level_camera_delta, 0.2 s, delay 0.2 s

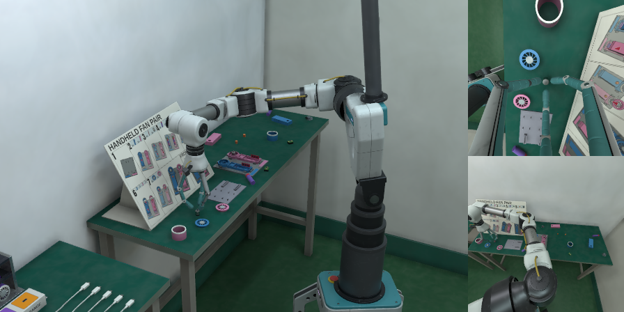R -130 1056 1761, 0 100 0, -66 0 76, 24, tips 0 -18 200, 16 9 200, -16 9 200. Base. Camera 1097, 0 44 90, 100 0 0

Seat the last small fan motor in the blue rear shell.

R500506501500500500499t500500500i500500500m500500500 B500500500
